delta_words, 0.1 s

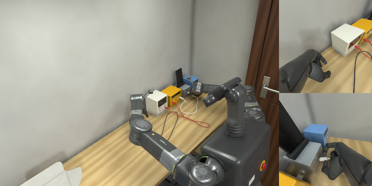R 312 984 1564, -46 78 43, 72 4 70, 1, tips 16 35 106, 27 56 108, 6 45 63, -10 43 56, -22 42 51. L -30 919 1250, 39 92 8, 47 -12 -87, 14, tips 15 -27 124, 15 -68 125, 6 -43 74, -10 -40 66, -22 -39 60. Base. Camera 1012, -4 52 86, 100 7 0

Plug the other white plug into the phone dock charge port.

R left 2 up 1 away 1 tipaway 3 ccw 1 tipright 6 close 1t505511494i494488492m500500500r500500500l500500501 L right 0 open 1t500501500i499500500m500500500r500500500l500500500 B500500500
